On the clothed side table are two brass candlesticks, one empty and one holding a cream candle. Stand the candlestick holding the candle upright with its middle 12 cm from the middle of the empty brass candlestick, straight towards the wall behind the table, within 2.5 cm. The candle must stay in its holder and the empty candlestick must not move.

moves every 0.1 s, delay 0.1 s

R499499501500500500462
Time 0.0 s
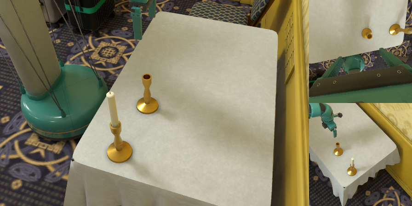C548 R493616429500600500469500405110e449558461

R498500499499500499500
R496503496498501497500e489507493
R493507491497503495500e475516482
R487513485496504493500e461523473
R484518480495505491500e453527470
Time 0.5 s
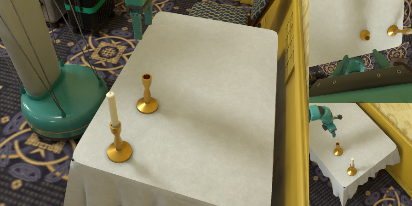C548 R491618426505600496467498406072e444561457

R480522476494506488500e446531468
R478525474493506486500
R476527474493507486500
R476526473492507485500
R475525471491508484500
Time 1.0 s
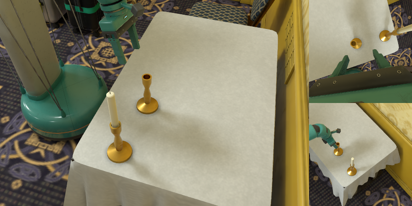C548 R481631412525595483456495410072e417575444

R475525469491508484500
R475526467491508484500e457555504
R476526466491507484500e462558509
R477523463490508482500
R475525464490508484500
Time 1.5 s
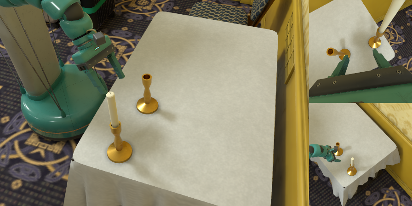C548 R469645395546581464443497418072e392595443

R480521468491507487500
R483517472492506489500
R490511480494505492500
R494507488496503495500
R498502495498501497500
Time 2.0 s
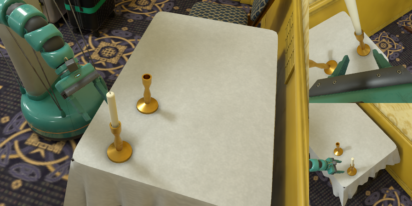C548 R461655380556566450434500425072e381607447

hold
hold
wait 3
R499498502
hold
hold
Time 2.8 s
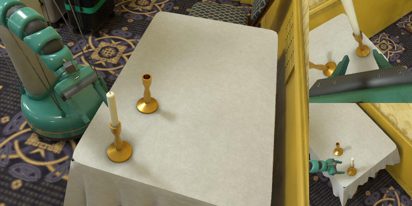C548 R460655380557565449434500425072e381608448

hold
R503499497
R508501493
R516503485
R522504479
R525502476
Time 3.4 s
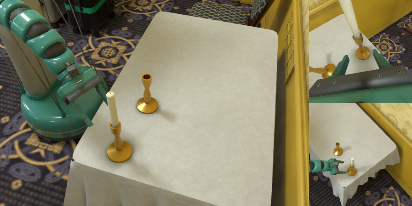C548 R464656376557565449434500425072e386609446

R525501478499501500481
R519499483
R512498490
hold
R501499500
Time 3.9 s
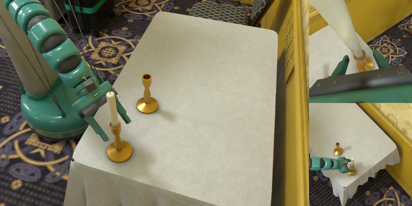C548 R476658366557564449433500426062e404607442

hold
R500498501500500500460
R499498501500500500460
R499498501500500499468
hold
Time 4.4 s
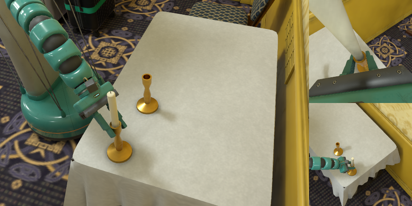C548 R476658365557564449433500426032e405606442

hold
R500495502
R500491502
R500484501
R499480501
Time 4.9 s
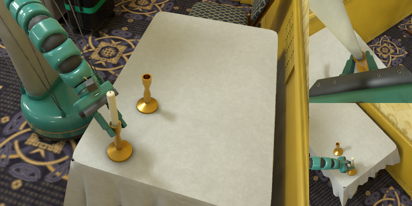C548 R476657366557564449433500426032e404606442

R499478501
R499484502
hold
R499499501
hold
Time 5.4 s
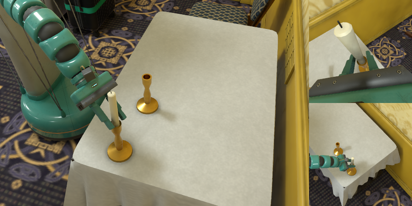C548 R476649366557564449433500426033e402603441

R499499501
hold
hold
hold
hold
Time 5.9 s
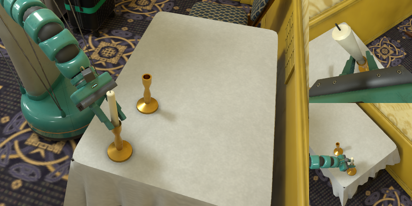C548 R476649365557564449433500426032e402603441

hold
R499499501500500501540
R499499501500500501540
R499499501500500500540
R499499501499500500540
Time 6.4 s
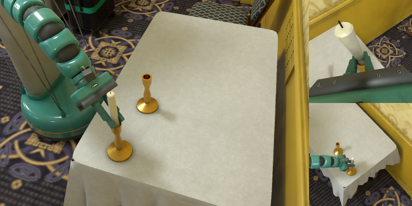C548 R476649366557565449433500426019e403603441

R499499501499500500536
R500498501
hold
hold
R499501502
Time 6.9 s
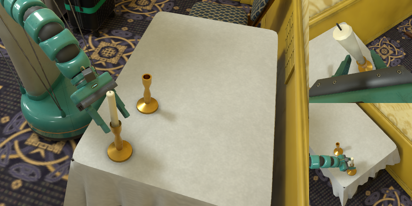C548 R476649365557564449433499426059e402603441

R499504502
R500510502
R500516502
R500517503
R500511502
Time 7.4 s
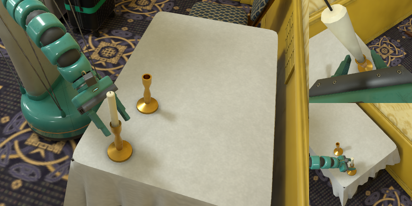C548 R476654366557564449433500426060e404605442

R500505502
R500502502
hold
hold
R499498501500500500460
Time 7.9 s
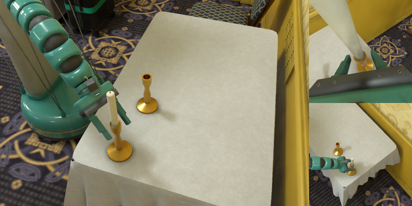C548 R476658366557564448433499426060e405607442

R499498501500500500460
R499499501500500500460
hold
R500498501500500500460
R500498501500500500465
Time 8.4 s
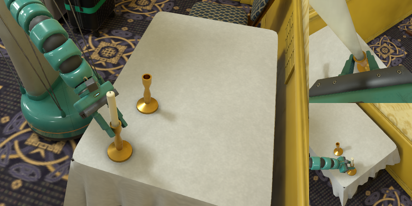C548 R476658366557564449433500425032e405607442

hold
hold
R500496501
R500493501
R499487501
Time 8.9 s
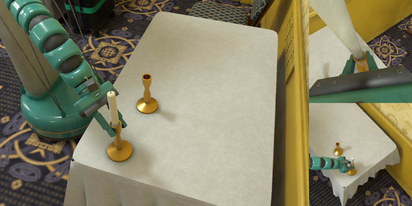C548 R476658366557565449433500425032e405607442

R499481502
R500479501
R500480501
R499487502
hold
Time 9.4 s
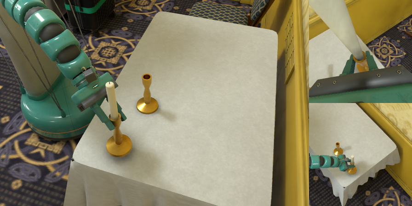C548 R476649366557564449433500426032e403603441

R499497501
hold
hold
R502497504
R506496507
R513496512500500499500
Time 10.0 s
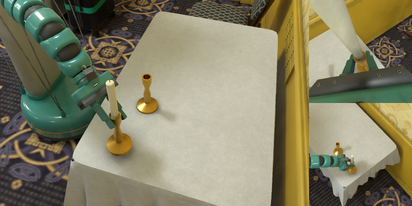C548 R477649367557564449433500425032e402603441

R520496517
R529496524500499499500
R535496528
R538496531500499500500
R540496532
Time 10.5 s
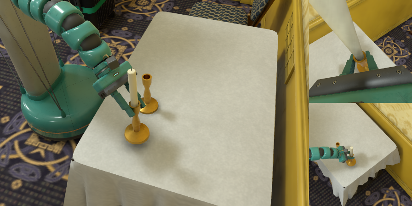C548 R491648378558564449434500425032e410603446

R541497533500499499500
R541498533500498499500e533495519
R539499533
R537499532
R535502530
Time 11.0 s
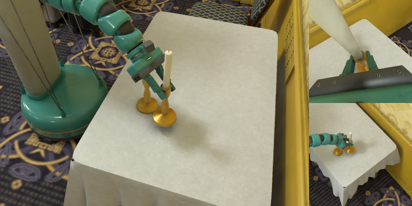C548 R513649394559564451436500424032e426602455

R529506525500499500500
R518510516
R509512509
R503512505
R500509503
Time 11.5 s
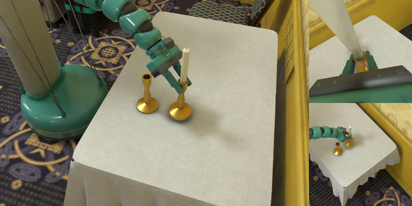C548 R524654404559564451436500423032e440601465

R498507501
R498505501
hold
hold
R499499502500500500526
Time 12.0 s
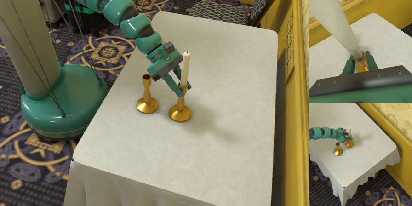C548 R524658404559564451436500423032e441602466

hold
hold
R500499501
R499499501
R496496503
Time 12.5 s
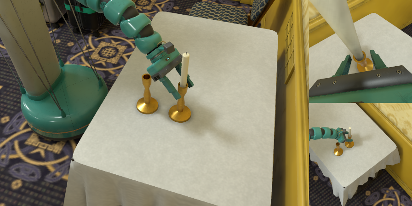C548 R524658404559564451436500423058e442602466

R493491506500500500540
R487483511500500500540
R481476514500500499532
R479470518
R478467519500500500500e465487486
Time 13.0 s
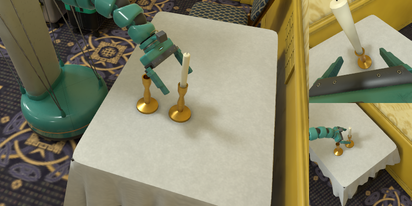C548 R518650409560564451436501423110e431603464

R480466519
R483468517
R486476511e484493493
R491484507e491499497
R496490503e497501499
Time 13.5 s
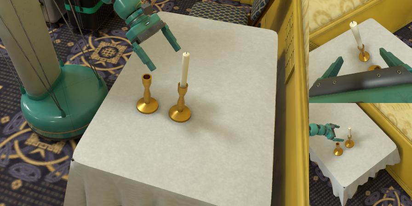C548 R509635417559564451436500423110e416597458

hold
hold
hold
hold
hold
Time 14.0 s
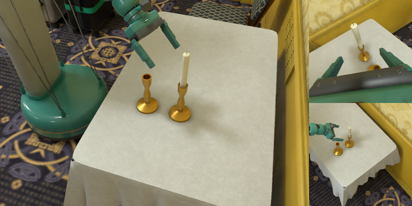C548 R508634417559564451436500423110e415597458

hold
hold
R499499501
hold
hold
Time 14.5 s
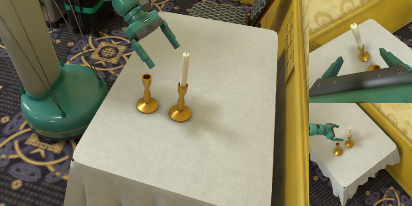C548 R508634417559564451436500423110e415597458

hold
hold
hold
hold
hold
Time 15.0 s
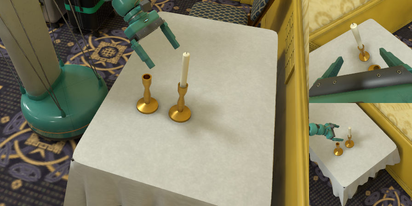C548 R508634417559564451436500423110e415597458

done
